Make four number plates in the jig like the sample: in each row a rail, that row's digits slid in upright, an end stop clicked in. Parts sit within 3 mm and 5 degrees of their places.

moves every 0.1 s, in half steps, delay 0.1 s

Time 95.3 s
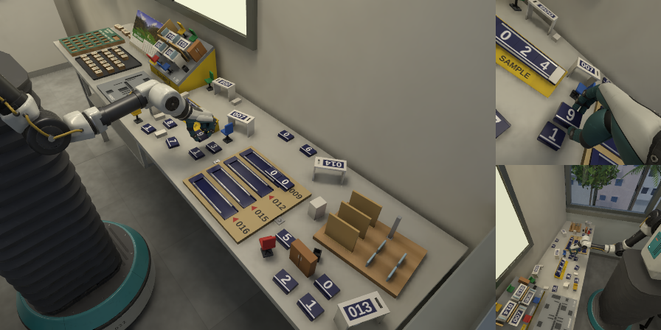C543 R462668470502600502576498565029t515525624i524569625m506570625r490543556l478542551e375619412

B509446489
B509444489
B510442488
B510442488
B510443488
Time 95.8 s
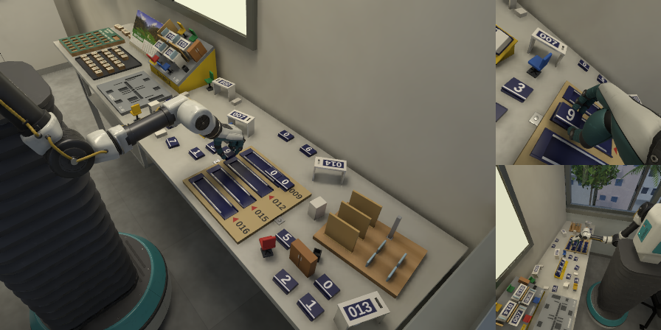C543 R486668446502600502579497562029t515525624i524569625m506570625r490543556l478542551e397619391

B509445489
B509448489
B508452490
B507458491
B506464493
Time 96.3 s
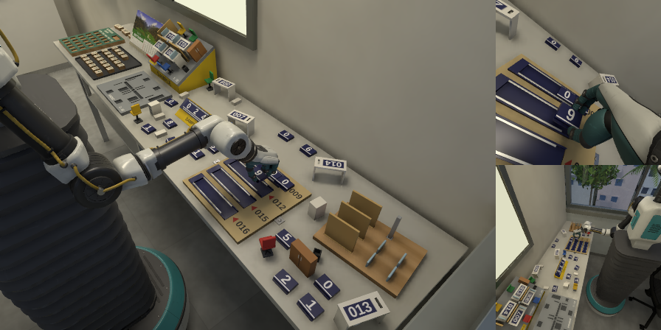C543 R510668420502600502581498558029t515525624i524569625m506570625r490543556l478542551e418619370

B505471494
B504478496
B502487497
B501495499
hold
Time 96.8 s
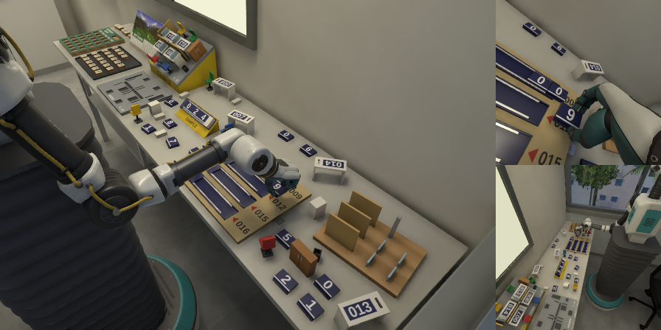C543 R521668408502600502582498557029t515525624i524569625m506570625r490543556l478542551e428619359

Rm500487495
hold
hold
hold
hold
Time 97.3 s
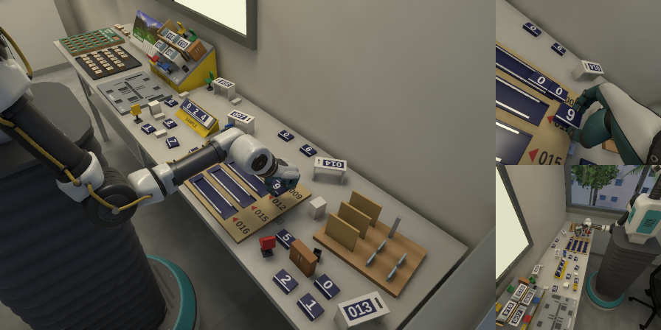C543 R521668408502600502582498557029t515525624i524569625m507570625r490543556l478542551e428619358

hold
hold
R521496511500498500500
R549498518501496498500
R569508526501494498500
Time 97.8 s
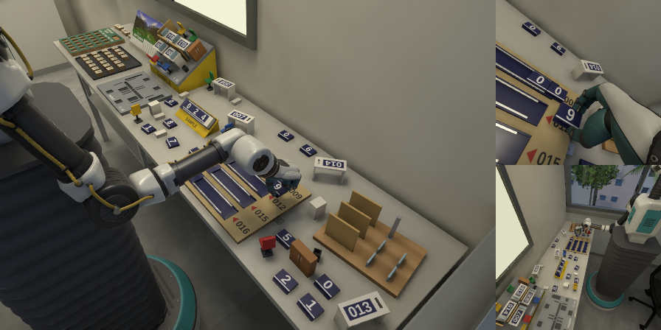C543 R522668408502600502582498557029t515525624i524569625m507570625r490543556l478542551e430618359

R571522527501494498500
R552534521501496498500
R524540510
R503528503
R497506501
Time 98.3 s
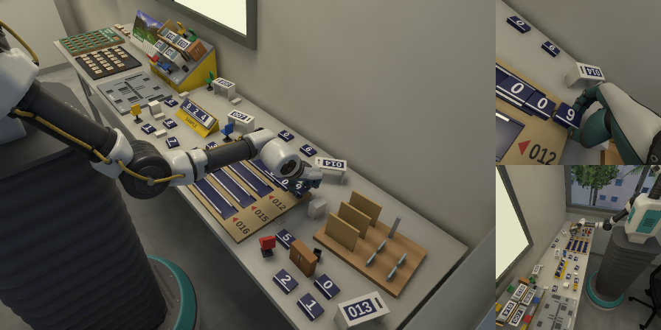C543 R537676414502600503580497560029t515525624i524569625m507570625r490543556l478542551e445609370

hold
hold
R497506501
R497514501501502498500
R496514500
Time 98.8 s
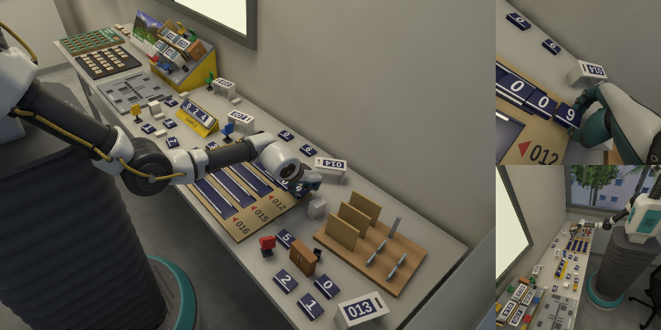C543 R537678414503600503580496560029t515525624i524569625m507570625r490543556l478542551e446609371

R494508504501502498500
R488504514
R479498526
R474496531
R474498531
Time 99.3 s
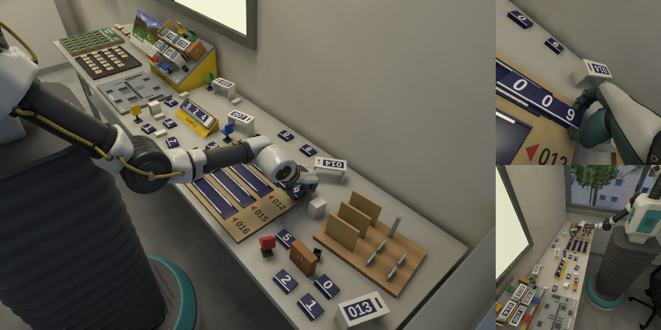C543 R535681417504600503580495559029t515525624i524569625m507570625r490543556l478542551e444610373

R474498531
R475496529
R480496522
R487498516
R492498508
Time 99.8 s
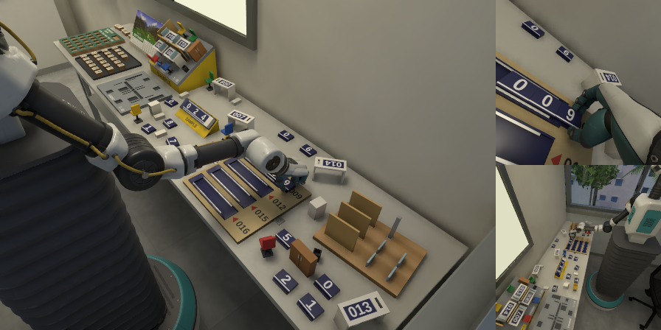C543 R530681424504600503581495559029t515525624i524569625m507570625r490543556l478542551e439611376

hold
Rt504522494i498490498
hold
Rt503517496i499492498m499490496
Rt501506499i500497499m500496499
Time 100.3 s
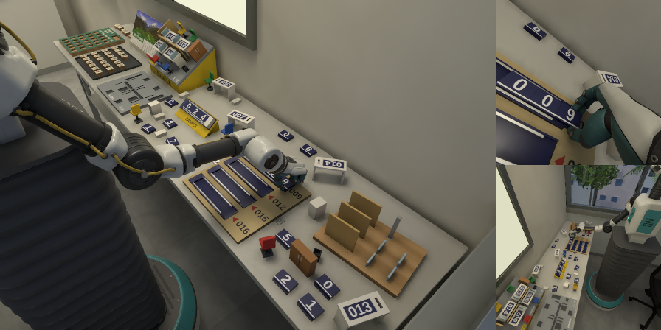C543 R529681425504600503580495559029t515525624i523569625m507570625r490543556l478542551e439611377

Rt500499500i501501500m500501500
Rt500497500i500503500m500504500
Rt500495500i500505500m500506500
Rt500492500i500507500m500506500r500500502l501498503
Rt500491500i500504500m500503500r500498507l500499503
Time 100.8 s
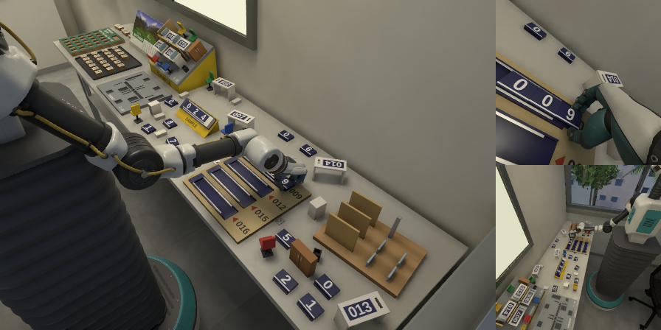C543 R529681425504600503581495559036t515523624i524572625m506574625r490543556l478542551e439611377

Rt500492500l500499504
R498492499r500500502
R497472497r500500502l501498504
R499448493t500501500r500500502
R502428479t500503500l501499503
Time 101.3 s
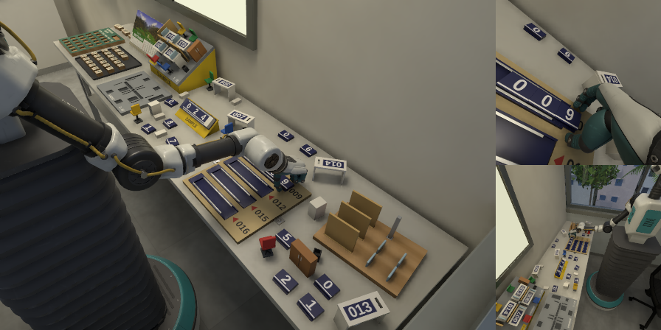C543 R529679425504600503581495559049t515513624i524577625m506577625r490541562l478540556e438612376

R507418462r500500502
R510424439
R514436424499502502500r500499501
R518452410
R517464405499502502500
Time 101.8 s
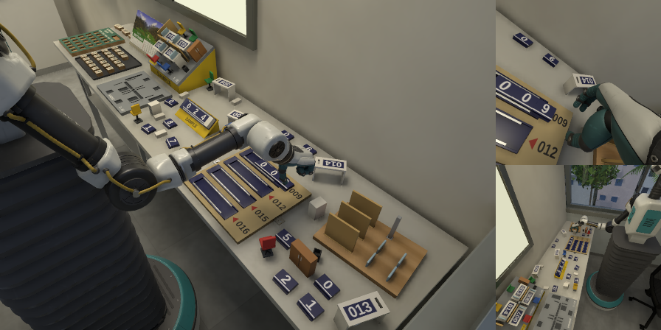C543 R531661412504600503581495559046t515516624i524577625m506577625r490541566l479539559e438614363

R517474401497502501500
R517482401497502501500
R518490399499502502500
R520494400499502502500
R520498400499502502500
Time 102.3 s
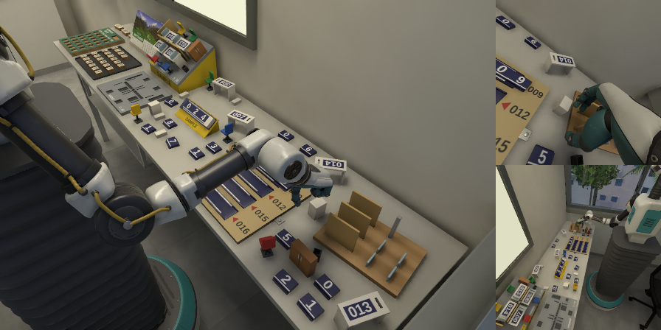C543 R537655386502600502582497557046t515516624i524577625m506577625r490540566l479539559e442611340

R517504401499502502500
R517510401497502501500
R519516402497502501500
R519526406
R517540412500502500500
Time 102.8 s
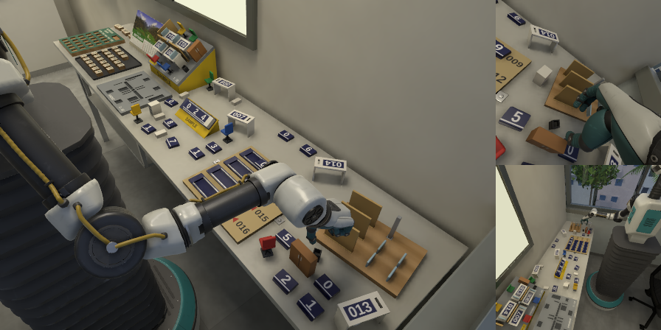C543 R542658359501600501583499556046t515516624i524577625m506577625r490540566l479539559e446601321

R513554427
R509562445498502499500
R504558469497502501500
R501548487
R499526497
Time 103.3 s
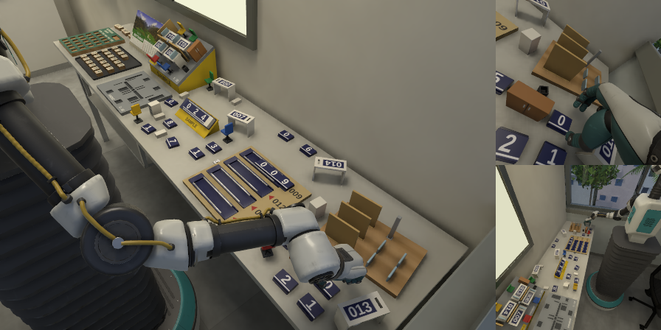C543 R546673341500600500584500554046t515516624i524577625m506577625r490540566l479539559e450599323

hold
hold
hold
hold
hold
